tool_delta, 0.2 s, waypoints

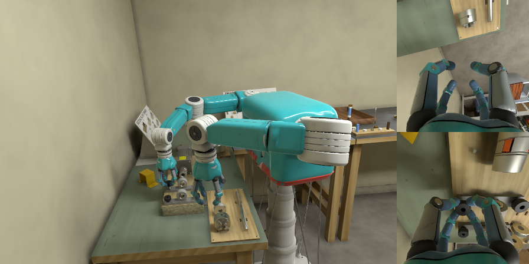R -175 553 940, 0 100 0, 73 0 -69, 21, tips 0 -17 122, 17 0 122, 0 18 122, -18 0 122. L -3 429 627, 0 100 0, 84 0 55, 42, tips 0 27 123, 28 0 123, 0 -27 123, -28 0 123. Base. Camera 634, -3 33 94, 100 8 0

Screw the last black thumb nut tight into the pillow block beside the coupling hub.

R501499502500501500486t500515492i480498490m499478487r521498489 L500500500t500500500i500500500m500500500r501500500 B500500500
